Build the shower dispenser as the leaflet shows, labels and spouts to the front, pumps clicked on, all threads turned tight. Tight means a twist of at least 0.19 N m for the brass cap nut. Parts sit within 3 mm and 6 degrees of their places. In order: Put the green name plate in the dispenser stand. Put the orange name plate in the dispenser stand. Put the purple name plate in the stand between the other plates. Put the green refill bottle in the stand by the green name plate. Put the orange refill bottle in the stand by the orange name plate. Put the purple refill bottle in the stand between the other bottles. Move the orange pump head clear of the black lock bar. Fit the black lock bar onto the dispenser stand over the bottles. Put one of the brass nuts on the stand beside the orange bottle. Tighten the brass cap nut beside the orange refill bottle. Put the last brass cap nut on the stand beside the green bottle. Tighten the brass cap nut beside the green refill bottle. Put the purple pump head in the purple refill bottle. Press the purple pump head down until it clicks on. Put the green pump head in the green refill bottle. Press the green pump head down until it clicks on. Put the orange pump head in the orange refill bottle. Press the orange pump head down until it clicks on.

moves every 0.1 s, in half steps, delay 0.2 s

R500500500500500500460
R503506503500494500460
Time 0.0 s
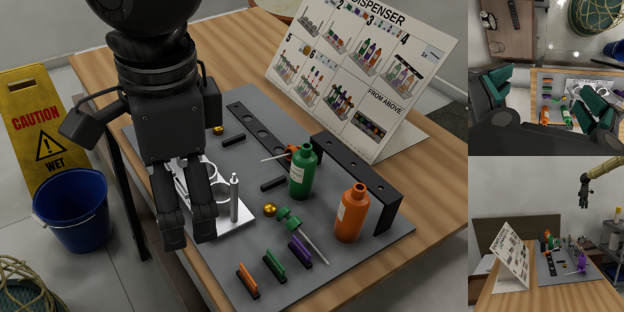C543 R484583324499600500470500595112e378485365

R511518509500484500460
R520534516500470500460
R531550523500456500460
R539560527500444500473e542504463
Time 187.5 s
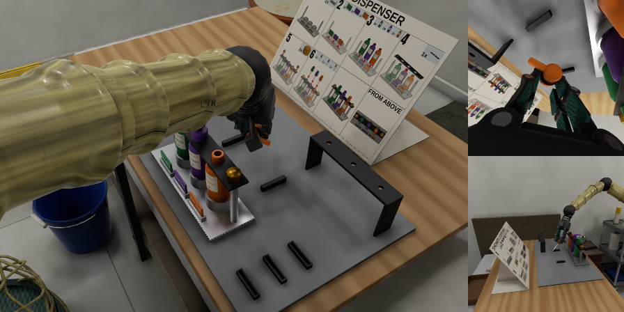C543 R509628412516583553404500528028e446537283

R492458482470558518500
R491460478473558521500
R487460473475558525500e462454576
R484458472478558528500
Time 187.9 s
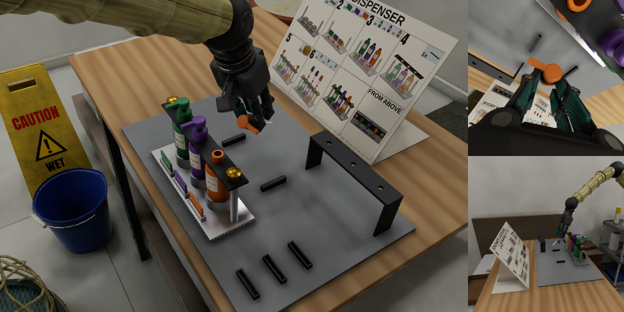C543 R508619407522594525424501565028e432510306

R484460470480558530500
R480462466485558532500
R477460463488556533500
R475458458490556535500e498498501
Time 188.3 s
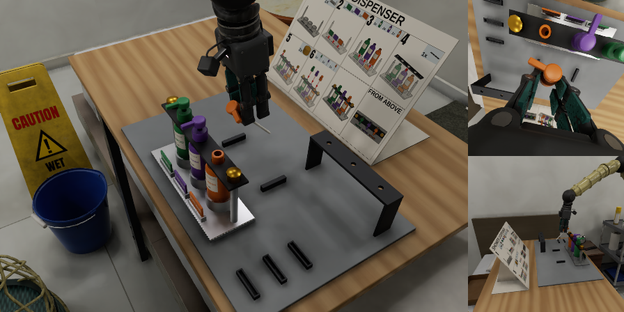C543 R505610400509600503458501591028e424502319

R472456454495558535500
R475460456499556536500e509508463
R477466461504556537500e515514455
R480476466508556537500e514516453
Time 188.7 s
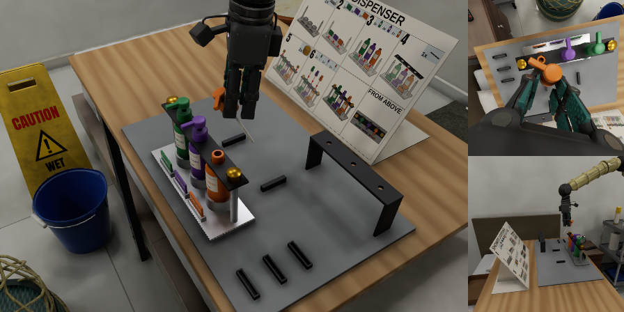C543 R500601391486599499500501600028e422500319

R483484474512556536500e510514454
R485490482513556534500e510516448
R489496487514554531500
R493502492516546524500
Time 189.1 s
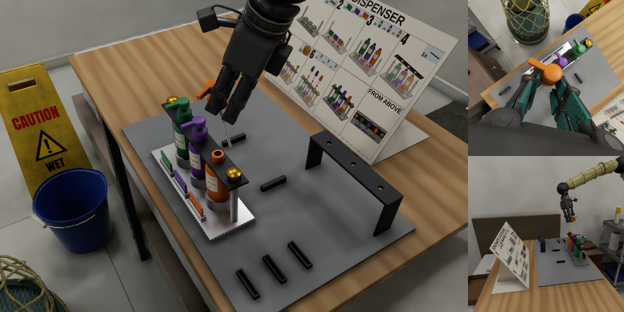C543 R496596384464592516541500591028e424503310

R497506497515538518500
R498508501510524511500
R499510503506512506500
R501512502503504501500
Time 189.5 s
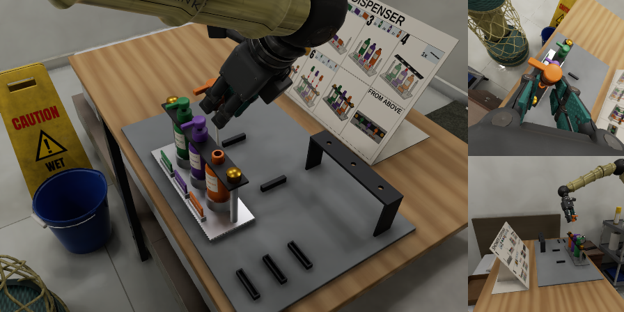C543 R495597382458583538568501573028e425505299

R500514500500502500500
R498508501
hold
hold
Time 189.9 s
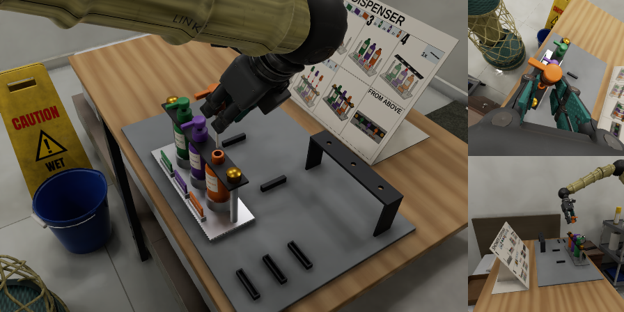C543 R495599382458581541570501571028e426507297

R498506501497502499500
R498512501497504497500
R500514500
R500514500
R500524500
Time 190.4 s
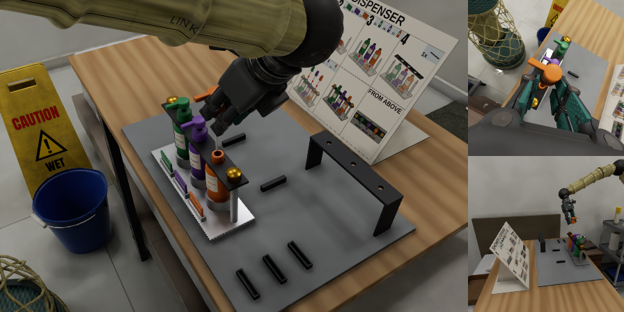C543 R495601383460582540571501570028e426506298

R501538502
R501548502
R500550500
R498540501
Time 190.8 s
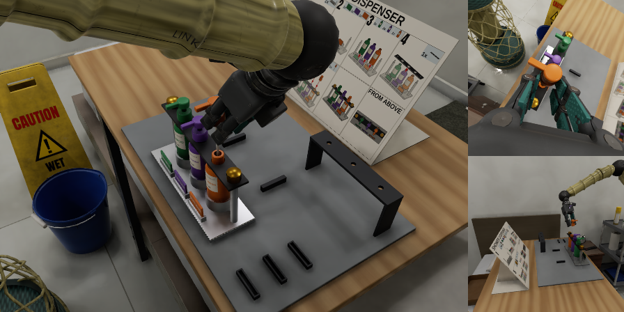C543 R495606383460583540572501570028e427508298

R498530501
R500524500e511512496
R500530500
R500530500
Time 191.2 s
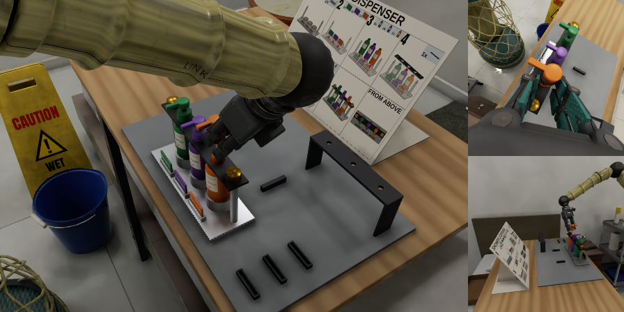C543 R495614383460582540572500570028e430510299

R501536502
R501530502
hold
hold
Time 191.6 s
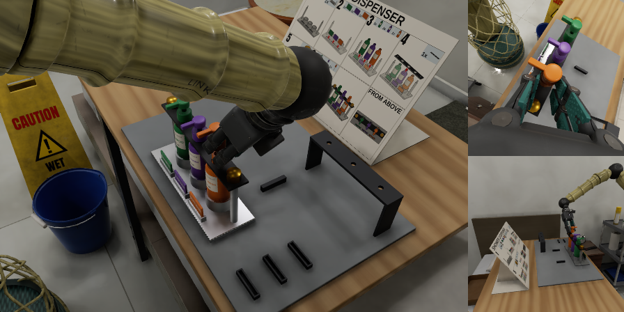C543 R495619382460582541572500570028e433513298

R498508501497500499511
hold
hold
hold
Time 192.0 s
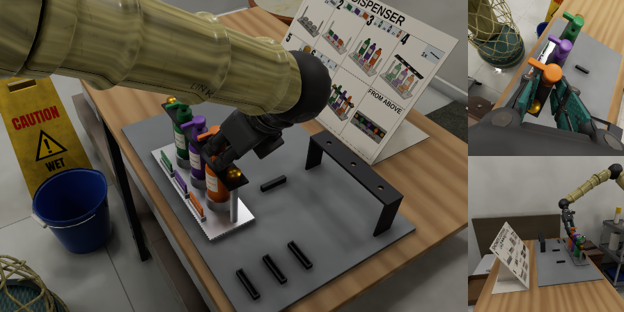C543 R495620382460582540571501570032e433513298

R502494499
R510484491
R519472481
R522462476499500498500
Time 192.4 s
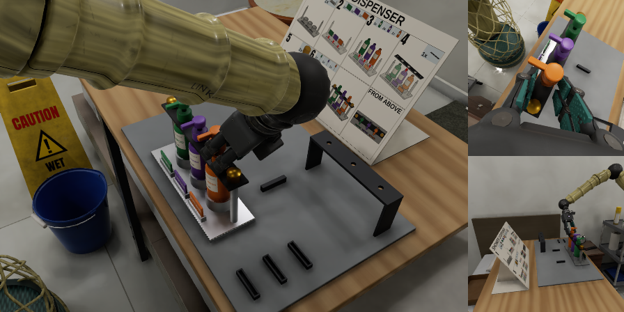C543 R495621382460583540571501570040e433513299

R520460479496500493500
R505464496487500485500
R489468512476500478500
R478470522472500473500
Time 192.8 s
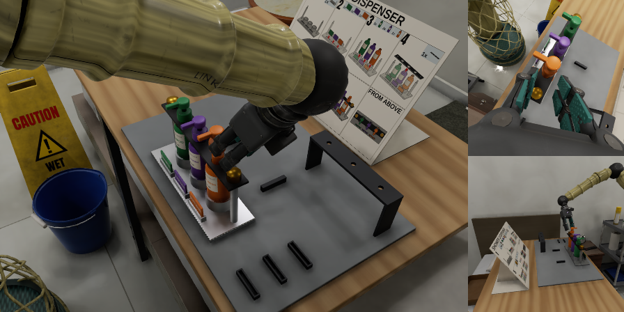C543 R499614378462584539572500570040e431511298

R477470525472500471500e433436573
R479470520472500473500
R481470519472500473500
R482474521472500473500
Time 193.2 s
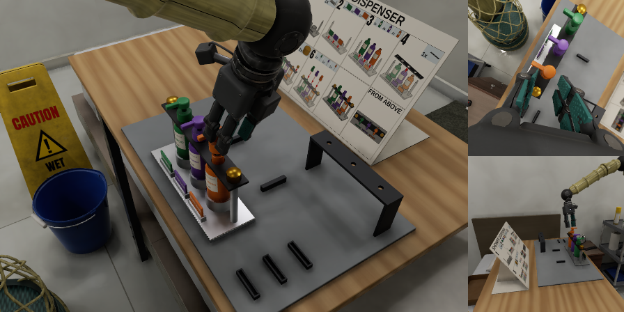C543 R496607381478595522572500570040e418498311

R481480519475500477500
R487500513484500484500
R493520504494500494500
R500518500497500499500
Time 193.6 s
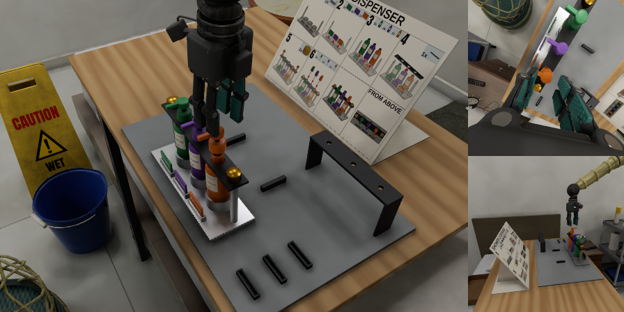C543 R492602385497600503572500570040e403488329

hold
hold
hold
R502502499500500500461
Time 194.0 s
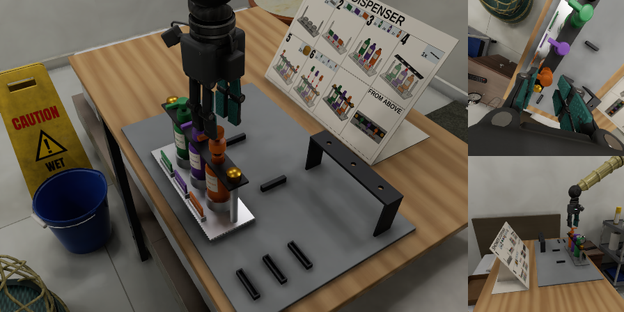C543 R492605386500600500572500570040e401487333

hold
hold
R498498501
hold
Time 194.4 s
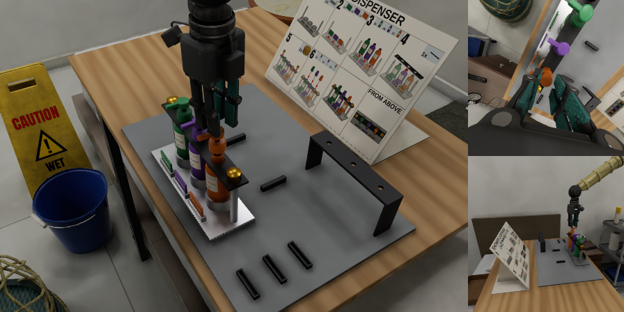C543 R492605386500600500572500570014e401487333

R500504500
R500508500
R500512500
R498516501
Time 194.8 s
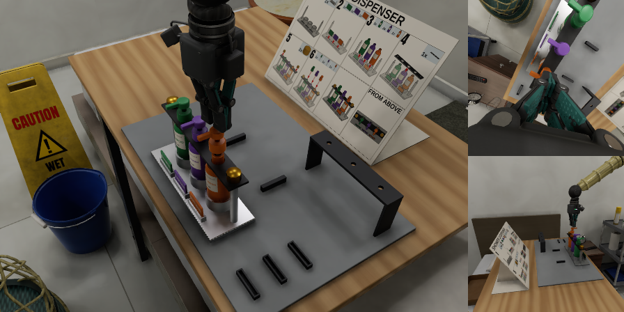C543 R492605386500600500572500570000e401487333

R498518501
R500518500
R500522500
R500530500
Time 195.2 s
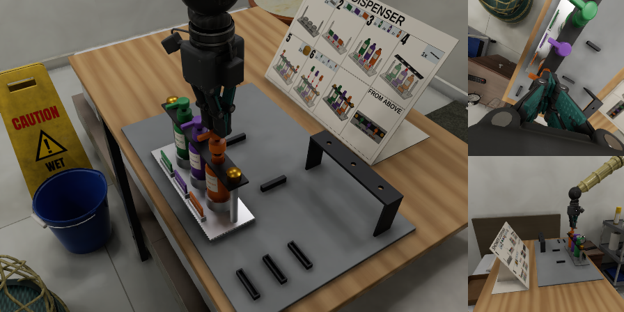C543 R492608386500600500572500570000e402488334

R500532500
R500532500
R500532500e518510498
R500532500e518510498
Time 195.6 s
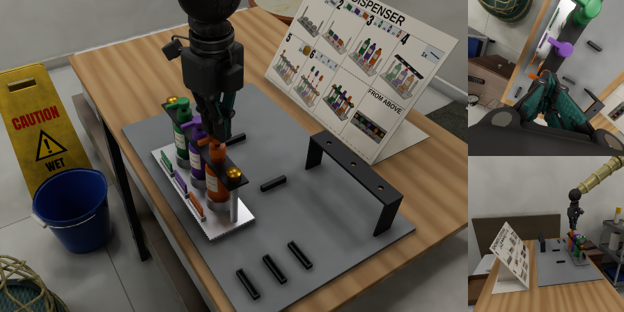C543 R491611386500600500572500570000e404488335

Re511508503
hold
hold
hold
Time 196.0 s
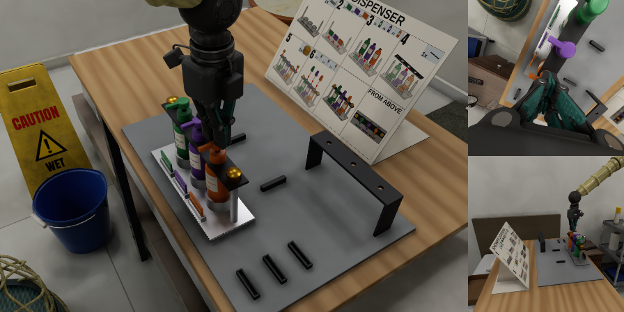C543 R491614386500600500572500570000e406490334

R500500500
R497480499501500502540
R487454498500500500540
R472432499500500500540
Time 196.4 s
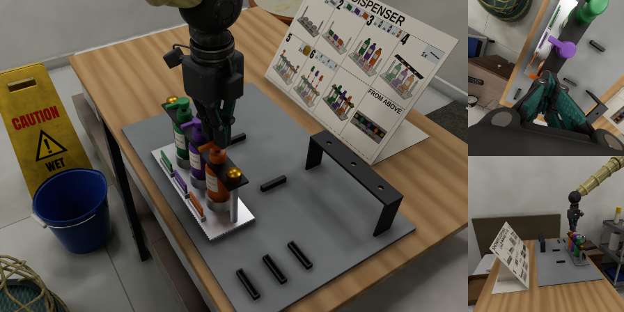C543 R491614386500600500572500570000e405490334

R461422498500500500540
R461424498500500500540
R468440498500500500537
R478460499e473488483
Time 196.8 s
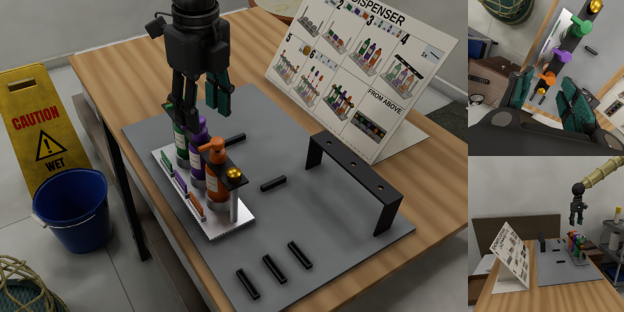C543 R485599385500600500572500570064e396484331

R489482499
hold
hold
hold
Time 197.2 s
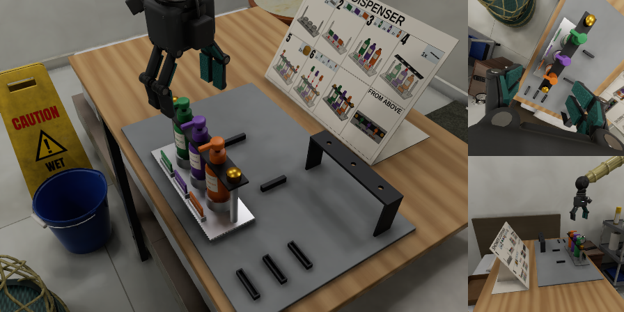C543 R481592385500600500572500570090e389481328

hold
hold
hold
hold
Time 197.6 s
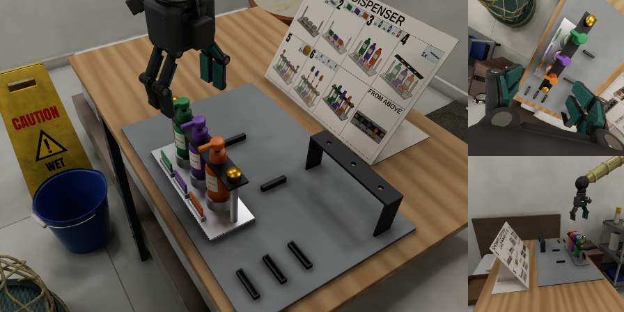C543 R481592385500600500572500570090e389481328

hold
hold
hold
hold
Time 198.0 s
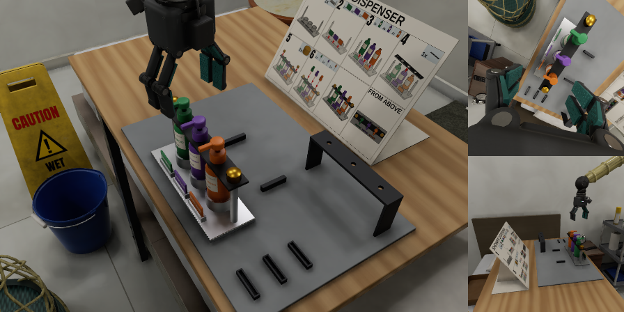C543 R481592385500600500572500570090e389481328

hold
hold
hold
hold
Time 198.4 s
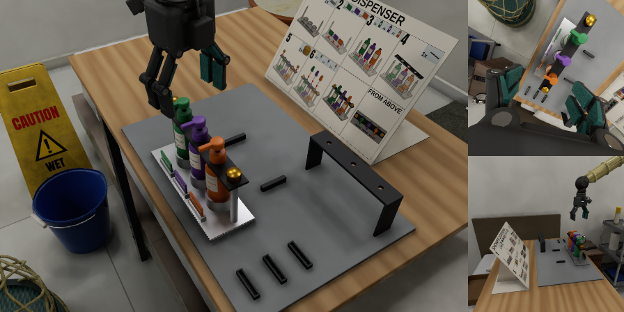C543 R481592385500600500572500570090e389481328

done
